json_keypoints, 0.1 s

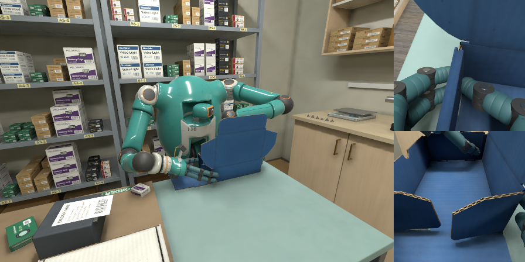R 441 -98 36, -3 94 -33, 100 3 1, 126, tips 0 -84 141, 12 70 148, -12 69 149. L 475 115 30, 74 13 -67, 12 -99 -6, 3, tips 0 8 141, 12 -12 143, -12 -13 144. Base. Camera 1036 -342 392, -90 33 -30, 35 94 -3
{"right": {"points": [444.9, -211.1, 75.9, 368.3, -100.4, 35.4, 514.3, -95.4, 36.8], "thumb": [0.0, -84.0, 140.9], "index": [11.5, 70.0, 148.3], "middle": [-11.5, 69.3, 148.8]}, "left": {"points": [386.5, 99.8, 109.7, 476.1, 103.6, 29.2, 473.4, 126.6, 30.6], "thumb": [0.0, 8.2, 140.8], "index": [11.5, -11.5, 143.3], "middle": [-11.5, -12.6, 143.7]}, "base": [0.0, 0.0, 0.000]}

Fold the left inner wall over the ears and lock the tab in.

{"right": {"points": [444.7, -210.3, 75.6, 368.8, -99.2, 35.3, 514.8, -95.0, 36.6], "thumb": [0.0, -79.0, 143.8], "index": [11.5, 69.0, 148.5], "middle": [-11.5, 68.6, 148.8]}, "left": {"points": [385.9, 103.2, 110.6, 476.0, 105.7, 30.7, 473.9, 125.5, 31.5], "thumb": [0.0, -9.8, 130.8], "index": [11.5, 5.2, 136.4], "middle": [-11.5, 5.2, 136.1]}, "base": [0.0, 0.1, 0.000]}
